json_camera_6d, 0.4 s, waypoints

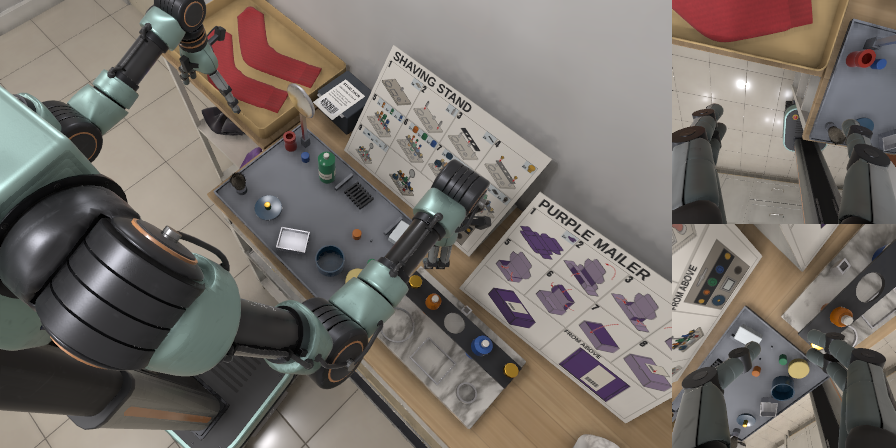R 195 43 937, 0 42 91, -2 91 -42, 51, tips 0 -35 145, 12 33 147, -12 33 146. L -288 -307 1068, 0 42 91, 79 55 -25, 126, tips 0 75 145, 12 -74 147, -12 -74 147. Base. Camera 1032, 0 -41 -91
{"right": {"position": [0.195, 0.043, 0.937], "rotation": [1.000, 0.012, -0.010, -0.015, 0.906, -0.422], "gripper": 0.051, "thumb": [0.000, -0.035, 0.145], "index": [0.012, 0.033, 0.147], "middle": [-0.012, 0.033, 0.146]}, "left": {"position": [-0.288, -0.307, 1.068], "rotation": [0.607, -0.723, 0.329, 0.794, 0.552, -0.254], "gripper": 0.126, "thumb": [0.000, 0.075, 0.145], "index": [0.012, -0.074, 0.147], "middle": [-0.012, -0.074, 0.147]}, "base": [0.000, 0.000, 0.000]}

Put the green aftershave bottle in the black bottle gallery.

{"right": {"position": [0.147, -0.026, 1.006], "rotation": [0.998, -0.067, 0.022, 0.070, 0.906, -0.417], "gripper": 0.052, "thumb": [0.000, -0.035, 0.146], "index": [0.012, 0.034, 0.147], "middle": [-0.012, 0.034, 0.146]}, "left": {"position": [-0.289, -0.308, 1.069], "rotation": [0.607, -0.723, 0.329, 0.794, 0.551, -0.255], "gripper": 0.126, "thumb": [0.000, 0.075, 0.145], "index": [0.012, -0.074, 0.147], "middle": [-0.012, -0.074, 0.147]}, "base": [0.000, 0.000, 0.000]}
